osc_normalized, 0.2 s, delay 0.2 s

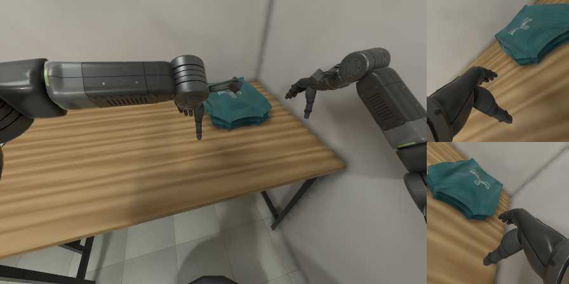R 685 -316 143, 11 2 -99, 96 26 11, 96, tips 15 -12 123, 22 106 124, 4 106 126, -13 107 122, -28 104 102. L 576 54 143, 5 1 -100, -98 -21 -5, 96, tips 15 12 123, 21 -106 124, 4 -106 125, -13 -107 122, -28 -102 104. Base. Head 0 35. Camera 167 -1 464, 71 0 -70, 0 -100 0

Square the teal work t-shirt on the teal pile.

done
